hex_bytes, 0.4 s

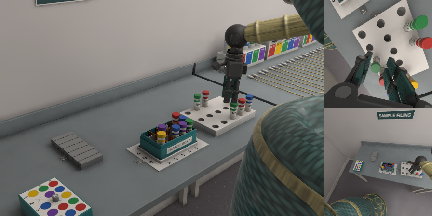R 274 545 1223, 0 100 -1, 4 1 100, 38. Base. Camera 669, 1 44 90, 100 -3 0

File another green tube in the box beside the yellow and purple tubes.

7F7808893800800800A83800800800
